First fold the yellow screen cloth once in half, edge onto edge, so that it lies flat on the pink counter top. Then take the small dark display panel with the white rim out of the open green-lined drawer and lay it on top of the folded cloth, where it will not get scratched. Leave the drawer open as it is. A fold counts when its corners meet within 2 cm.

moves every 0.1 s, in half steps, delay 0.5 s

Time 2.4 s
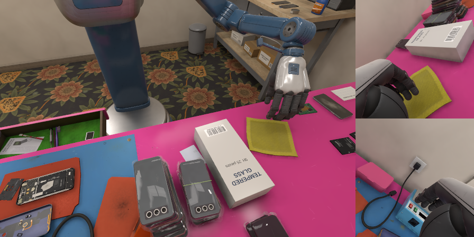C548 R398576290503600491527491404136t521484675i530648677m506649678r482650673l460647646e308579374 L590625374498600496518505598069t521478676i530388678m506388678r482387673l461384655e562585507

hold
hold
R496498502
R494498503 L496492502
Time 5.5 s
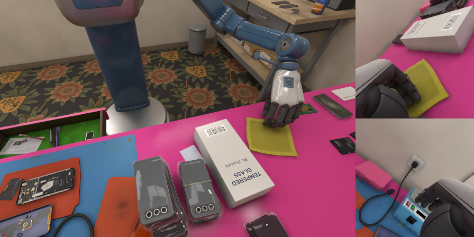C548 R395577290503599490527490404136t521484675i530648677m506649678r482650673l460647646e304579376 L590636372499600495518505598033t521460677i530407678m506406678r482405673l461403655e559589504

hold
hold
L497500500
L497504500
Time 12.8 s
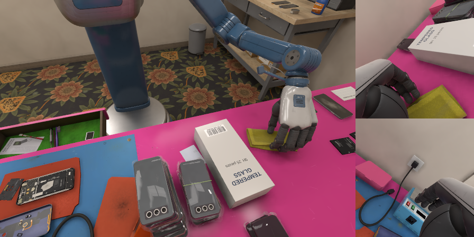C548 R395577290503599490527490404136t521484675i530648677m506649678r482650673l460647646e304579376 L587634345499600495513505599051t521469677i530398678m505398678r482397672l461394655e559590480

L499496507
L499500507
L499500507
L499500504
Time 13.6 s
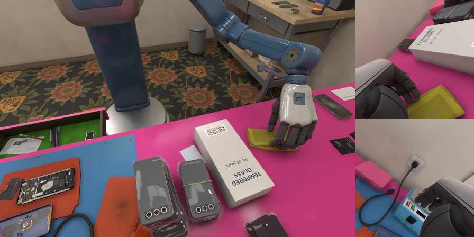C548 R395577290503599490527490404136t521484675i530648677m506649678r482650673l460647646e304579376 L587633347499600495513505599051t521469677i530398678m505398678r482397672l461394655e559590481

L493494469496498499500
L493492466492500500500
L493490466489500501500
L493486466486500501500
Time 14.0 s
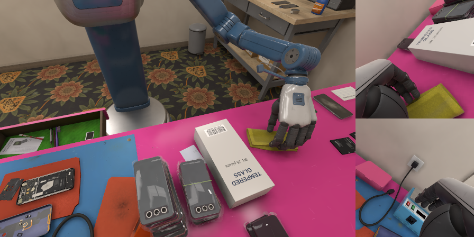C548 R395576290503599490527490404136t521484675i530648677m506649678r482650673l460647646e304579376 L587633346499600495513505599051t521469677i530398678m505398678r482397672l461394655e559590481

L493484466483500501500
L494478471483500501500
L496472478485500502500
L496460486487500502500
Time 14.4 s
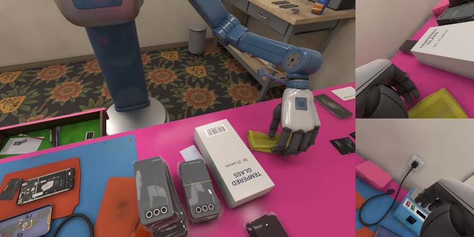C548 R395577290503599490527490404136t521484675i530648677m506649678r482650673l460647646e304579376 L586633339499600492512508599051t521469677i530398678m505398678r482397672l461394655e558591476

L497452494492500500500e497500492
L499446507499500499500
L499444516503500500500
L502448521508498500500
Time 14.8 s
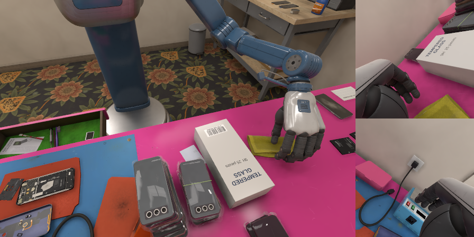C548 R395577290503599490527490404136t521484675i530648677m506649678r482650673l460647646e304579376 L585630332498598482512518598051t521469677i530398678m505398678r482397672l461394655e555592473

L503458527510500498500
L500470524508500500500
L501482520507500501500
hold
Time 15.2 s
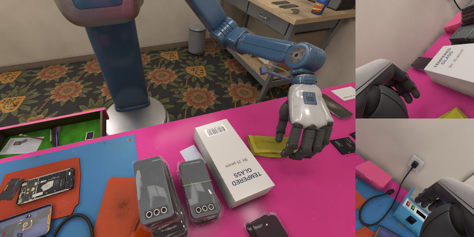C548 R395576290503599490527490404136t521484675i530648677m506649678r482650673l460647646e304579376 L585621330497597476512524596051t521469677i530398678m505398678r482397672l461394655e555592473

L499496504
hold
hold
Lt500501501i499498501m500501500
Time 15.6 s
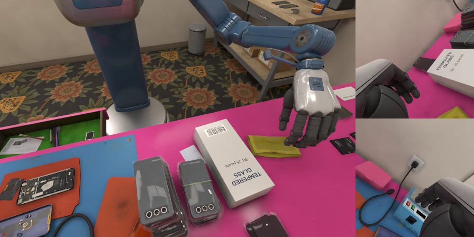C548 R395577290503599490527490404136t521484675i530648677m506649678r482650673l460647646e304579376 L585612335498598481512519598051t521469677i530398678m505398678r482397672l461394655e560588475

Lt500511502i498486503m500512495r500507497l501502500
Lt500527502i496471502m502535467r501527481l504521494
Lt501533500i493462498m503536446r503542453l509545472
Lt501534496i494473496m505521446r503535435l508544447
Lt500521496i496485496m502504468r502513449l505524442
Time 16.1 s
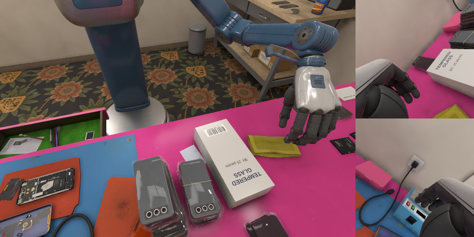C548 R395577290503599490527490404136t521484675i530648677m506649678r482650673l460647646e304579376 L586611336498599483512517598051t521469677i530398678m505398678r482397672l461394655e561587475

Lm500501484r501502473l501506465
Lm500501491l501500488
Lr500500497l501500497
Lr500500498l501500497
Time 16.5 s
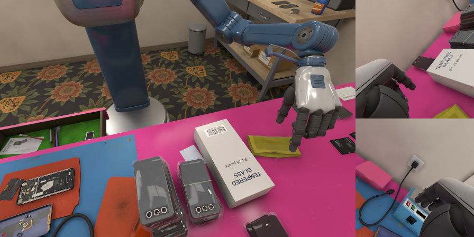C548 R395577290503599490527490404136t521484675i530648677m506649678r482650673l460647646e304579376 L586611336498599483511517598081t521500679i524360679m509436632r484437636l467433636e561587475

hold
Lt502490502i509490497r500500499l500500498
Lt504482503i510492498
Lt506463504i508492497
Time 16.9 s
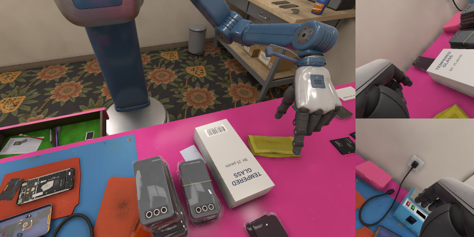C548 R395577290503599490527490404136t521484675i530648677m506649678r482650673l460647646e304579376 L586611336498599483512517598099t521515675i521352676m509438606r486443596l470446589e561587475

Lt504464503i503492496
Lt504459498i501489495
Lt504459492i501489495
Lt505461489
Lt505463484i500498499
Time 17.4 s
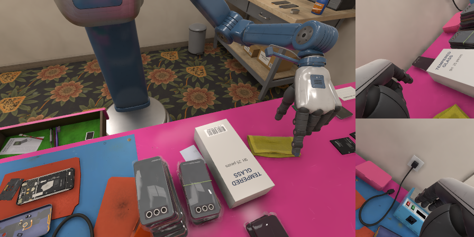C548 R395577290503599490527490404136t521484675i530648677m506649678r482650673l460647646e304579376 L586611336498599483512517598093t523506677i529345674m509438605r486443594l470446586e561587475

Lt505466480
Lt505468477
Lt505472474
Lt504476474
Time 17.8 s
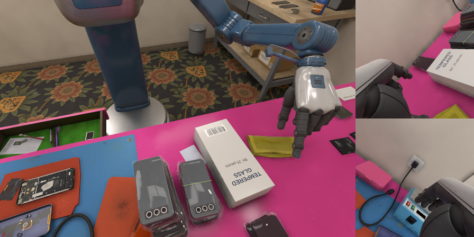C548 R395577290503599490527490404136t521484675i530648677m506649678r482650673l460647646e304579376 L586611336498599483512517598048t529454677i532332669m509438605r486443594l470446586e561587475

Lt502483481
L496496502t501491489
L483496509500502500500t501496494
L467498519501504499500
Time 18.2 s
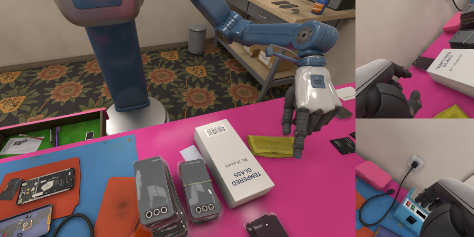C548 R395577290503599490527490404136t521484675i530648677m506649678r482650673l460647646e304579376 L586611336498599483512517598007t535413657i532331668m509438605r486443594l470446586e561587475

L448498531501506499500t500499498
L434494537501506499500
L421496545503508500500t500500499
L410496551503510500500
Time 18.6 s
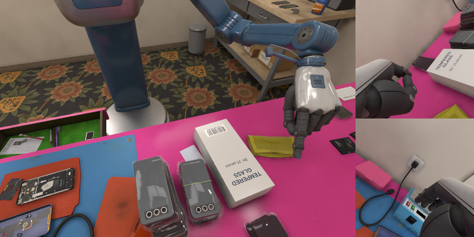C548 R395577290503599490527490404136t521484675i530648677m506649678r482650673l460647646e304579376 L585611336498599483512517598000t540383627i532331668m509438605r486443594l470446586e561587475

L406498553503510500500t500500499e485518538
L406496553506510500500e483518533
L406496553506510500500
L405496551504510501500
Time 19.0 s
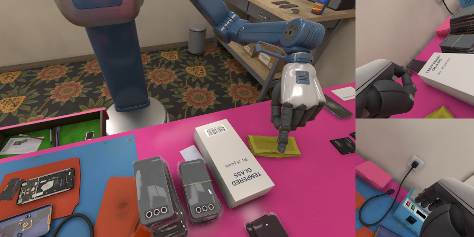C548 R395577290503599490527490404136t521484675i530648677m506649678r482650673l460647646e304579376 L576611341498599484515516597000t540382624i532331667m509438605r486443594l470446586e560589482

L403498550504510501500
L402498546504510501500
L402498543506510500500
L399500540506510500500e480516504
